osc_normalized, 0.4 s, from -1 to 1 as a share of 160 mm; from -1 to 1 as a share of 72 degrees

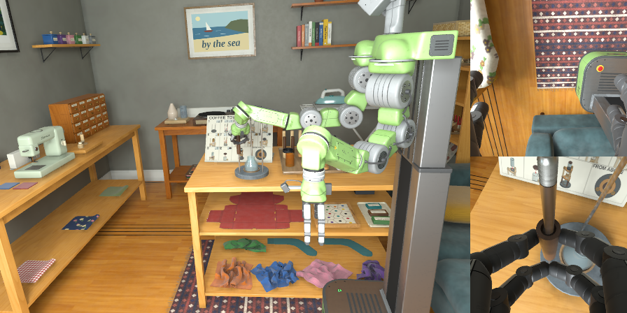R 651 -348 212, 21 -65 -73, -95 -31 1, 14, tips 19 -14 146, 18 16 146, -18 6 143, -18 -6 143. L 325 475 174, 1 0 -100, 0 -100 0, 126, tips 18 74 147, 18 -74 147, -18 -74 147, -18 74 147. Base. Camera 394 1386 685, 15 -94 -31, -99 -14 -5

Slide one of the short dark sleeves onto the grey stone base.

[0.001, 0.005, -0.464, 0.000, 0.000, 0.000, 1.00, 0.000, 0.000, 0.000, 0.000, 0.000, 0.000, 0.000, 0.000, 0.000, 0.000, 0.000, 0.000, 0.000, 0.000, 0.000, 0.000, 0.000, 0.000, -1.00, 0.000, 0.000, 0.000, 0.000, 0.000, 0.000, 0.000, 0.000, 0.000, 0.000, 0.000, 0.000, 0.000, 0.000, 0.000]
